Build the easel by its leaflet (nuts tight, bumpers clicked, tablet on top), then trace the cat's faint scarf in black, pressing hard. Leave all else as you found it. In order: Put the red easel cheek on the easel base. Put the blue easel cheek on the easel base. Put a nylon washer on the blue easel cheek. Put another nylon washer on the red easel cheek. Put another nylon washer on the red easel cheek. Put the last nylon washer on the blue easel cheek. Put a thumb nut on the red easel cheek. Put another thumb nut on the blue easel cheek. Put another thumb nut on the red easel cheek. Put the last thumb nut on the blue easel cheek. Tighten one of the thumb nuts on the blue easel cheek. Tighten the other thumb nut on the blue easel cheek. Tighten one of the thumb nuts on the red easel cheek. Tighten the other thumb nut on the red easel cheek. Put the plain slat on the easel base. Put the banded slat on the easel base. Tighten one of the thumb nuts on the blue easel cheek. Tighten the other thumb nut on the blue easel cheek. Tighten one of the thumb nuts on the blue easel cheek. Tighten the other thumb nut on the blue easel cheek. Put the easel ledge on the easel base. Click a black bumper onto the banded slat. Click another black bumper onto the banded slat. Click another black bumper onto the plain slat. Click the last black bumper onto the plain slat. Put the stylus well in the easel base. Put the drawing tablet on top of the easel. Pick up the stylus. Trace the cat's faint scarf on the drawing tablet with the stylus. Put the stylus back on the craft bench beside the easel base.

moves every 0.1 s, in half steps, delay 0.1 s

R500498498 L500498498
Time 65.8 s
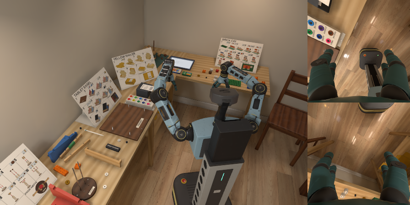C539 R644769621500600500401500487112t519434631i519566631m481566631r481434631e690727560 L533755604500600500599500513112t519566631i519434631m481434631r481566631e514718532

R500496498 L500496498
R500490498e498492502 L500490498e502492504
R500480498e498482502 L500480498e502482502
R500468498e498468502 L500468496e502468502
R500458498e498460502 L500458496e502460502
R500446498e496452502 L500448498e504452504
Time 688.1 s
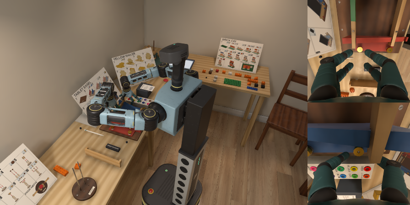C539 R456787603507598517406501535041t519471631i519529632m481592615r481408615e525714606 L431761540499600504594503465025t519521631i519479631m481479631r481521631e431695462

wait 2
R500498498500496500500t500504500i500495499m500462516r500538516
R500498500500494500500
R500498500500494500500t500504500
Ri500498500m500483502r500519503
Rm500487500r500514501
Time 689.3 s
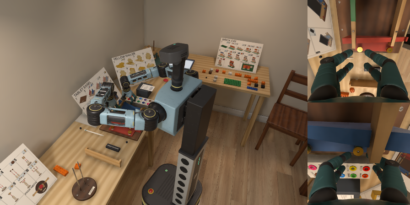C539 R455787603507598518405501532032t519476631i519524631m481539631r481461631e525714606 L431761540499600504594503465025t519521631i519479631m481479631r481521631e431695462

Rm500488500r500512500
Rt500502500i500496500m500497500r500503500
Rt500511497i500484495m500486497r500514497
Rt500501500i500498500m500497500r500503500
Rt500497501i500504501m500496500r500503500
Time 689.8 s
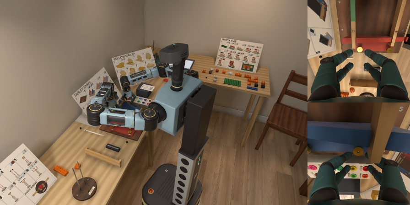C539 R455787603507598518405501532018t519482629i519516629m481525630r481476630e525714606 L431761540499600504594503465025t519521631i519479631m481479631r481521631e431695462

hold
hold
Ri500503500
hold
R502500498t500499500m500501500r500499500
R502506498i500501500
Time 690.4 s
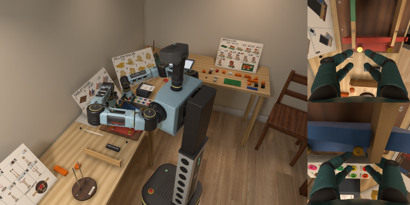C539 R455787603507598518405501532031t519476631i519524631m481524631r481476631e525714606 L431761540499600504594503465025t519521631i519479631m481479631r481521631e431695462

R502514498
R502518498
R502520498
R502516498
R504512498
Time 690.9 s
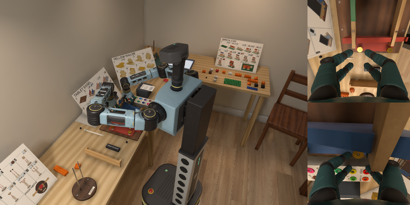C539 R455790603507598518405501532032t519476631i519524631m481525631r481475631e525716605 L431761540499600504594503465025t519521631i519479631m481479631r481521631e431695462

hold
hold
R502500500
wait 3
Rt500505500i500495500m500496500r500504500
hold
